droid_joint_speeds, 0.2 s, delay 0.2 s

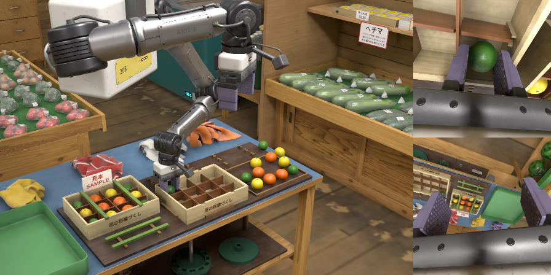R joints 117 51 -103 93 107 -97 42, 537 -313 608, 0 0 -100, 0 -100 0, 94. L joints 24 31 -100 116 20 -83 66, 149 81 67, 0 1 -100, -50 -87 0, 35. Torso joints 564. Base. Camera 901 -1306 1019, -36 82 -44, 92 40 0

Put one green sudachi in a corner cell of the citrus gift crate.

[0.00, 0.00, 0.00, 0.00, 0.00, 0.00, 0.00, 0.00, 0.00, 0.00, 0.00, 0.00, 0.00, 0.00, 0.00, 0.59, 0.000, 0.000, 0.000, 0.00]
